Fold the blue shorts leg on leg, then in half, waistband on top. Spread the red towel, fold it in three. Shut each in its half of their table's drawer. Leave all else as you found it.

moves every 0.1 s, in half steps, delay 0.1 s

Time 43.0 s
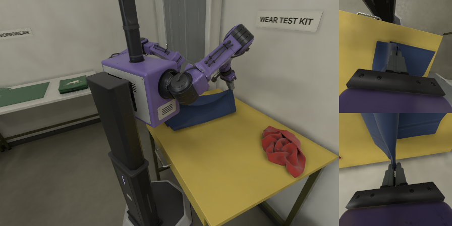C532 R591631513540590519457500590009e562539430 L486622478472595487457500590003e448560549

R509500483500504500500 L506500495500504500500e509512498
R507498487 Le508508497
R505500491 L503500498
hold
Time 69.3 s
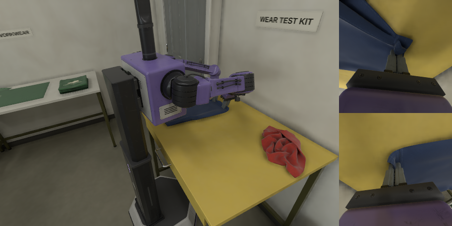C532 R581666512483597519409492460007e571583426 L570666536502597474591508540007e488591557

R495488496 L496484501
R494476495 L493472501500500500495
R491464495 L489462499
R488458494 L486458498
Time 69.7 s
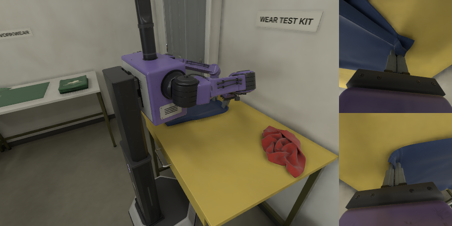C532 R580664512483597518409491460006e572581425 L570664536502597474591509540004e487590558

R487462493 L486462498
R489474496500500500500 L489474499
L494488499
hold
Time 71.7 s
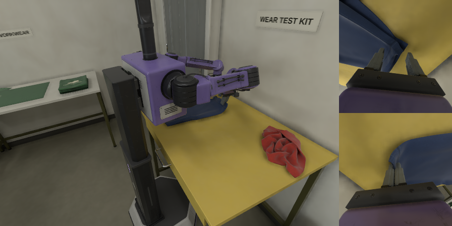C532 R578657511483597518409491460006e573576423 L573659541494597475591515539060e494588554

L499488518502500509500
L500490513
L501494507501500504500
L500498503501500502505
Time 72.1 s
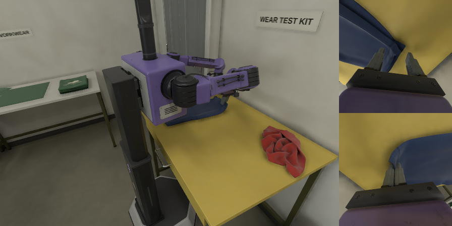C532 R578657511483597518409491460006e573576423 L573657543490597476590519539060e497586551

hold
L500500500500500500496
hold
hold
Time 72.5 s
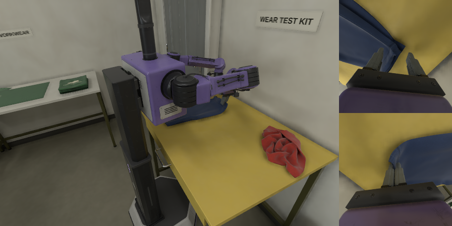C532 R578657511483597518409491460006e573576423 L573657544489597477590520539062e497586551

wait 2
L499504498
L498510497
L498516494
L497522492
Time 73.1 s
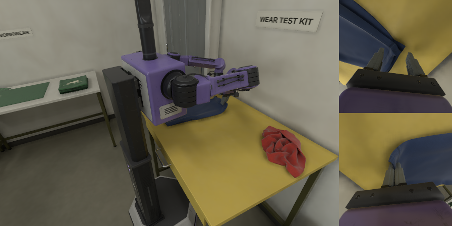C532 R578657511483597518409491460006e573576423 L573657544489597477590520539062e497586550

L497524490
L497526490
L498522491
L498516494
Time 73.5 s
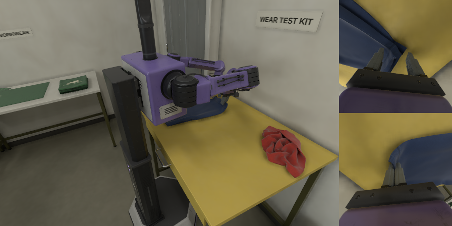C532 R578657511483597518409491460006e573576423 L573661542489597477590520539062e497588550

L500510497
hold
hold
L499500498502500499500
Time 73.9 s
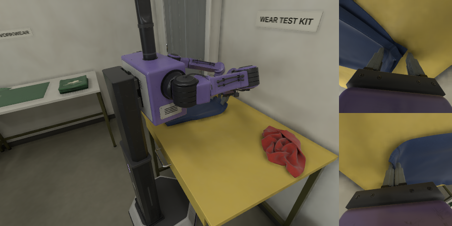C532 R578657511483597518409491460006e573576423 L573663541489597477590520539062e497589549

hold
hold
hold
hold
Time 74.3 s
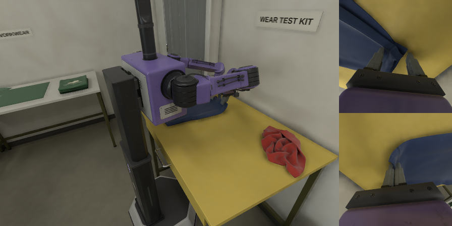C532 R578657511483597518409491460006e573576423 L572663541490597477590519539062e497589550

L500502500
L500504500
hold
L500504500
L500504500
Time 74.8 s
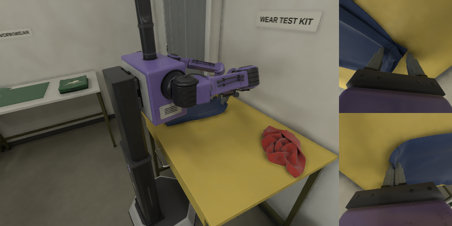C532 R578657511483597518409491460006e573576423 L572664541490597477590519539062e497589550

L500506500
L500506500
L500506500
hold
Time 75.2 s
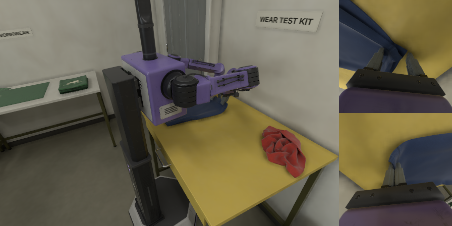C532 R578657511483597518409491460006e573576423 L573665541490597477590519539062e497590549

L499504498
hold
hold
L500504500
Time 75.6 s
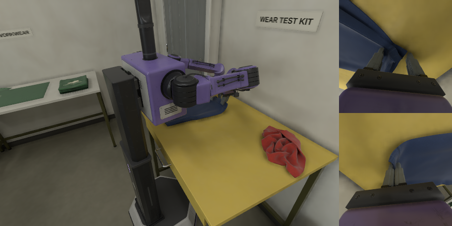C532 R578657511483597518409491460006e573576423 L572665541490597477590519539062e497590549

hold
hold
L499504498498500501496
L497504500
L495504496498500501491
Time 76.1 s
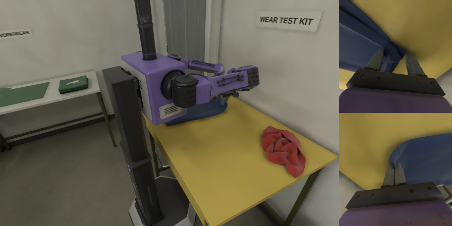C532 R578657511483597519409492460006e573576423 L573665542490597477590518539060e497590549

L493504498
L492504496500500500495
L492504496
L492504496498500501494
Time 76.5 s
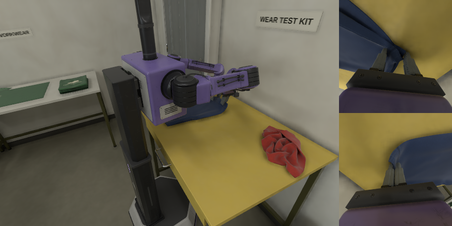C532 R578657511483597518409491460006e573576423 L572666541490597477590518539047e497590550

L492504496498500501500
L492504496498500501494
L492504496
L492504496498500501495
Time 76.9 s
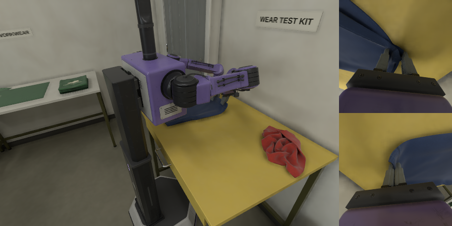C532 R578657511483597518409491460006e573576423 L571666541490597477590518539036e496590551

L492504496
L492504496500500500494
L492504496
L492504496501500502493
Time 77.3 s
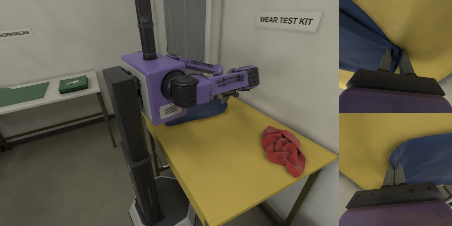C532 R578657511483597519409491460006e573576423 L570666540490597477590518539027e495590552

L492504496
L493504498498500501494
L493504498
L492504499500500500494
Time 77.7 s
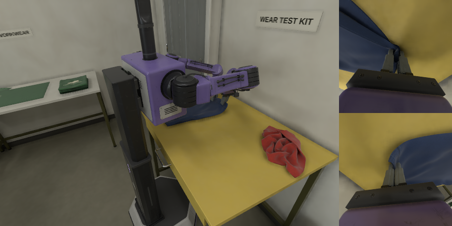C532 R578657511483597519409491460006e573576423 L569666540490597477590519539016e494589553

hold
L494506499500500500495
hold
L497506500500500500495
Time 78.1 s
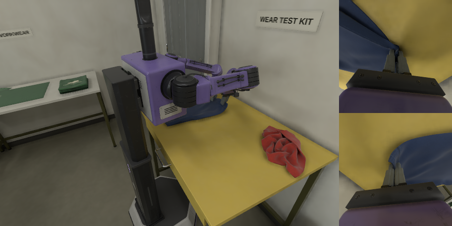C532 R578657511483597519409492460006e573576423 L568666539490597477590519539011e493589554

L498506501500500500495
L498506501501500502495
hold
hold
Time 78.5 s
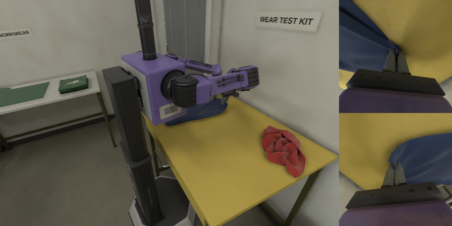C532 R578657511483597519409492460006e573576423 L568666539490597477590519539010e493589554

hold
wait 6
L497496502500498497500
R500498500 L494486502499498493500
R496494501 L490472503501498489500
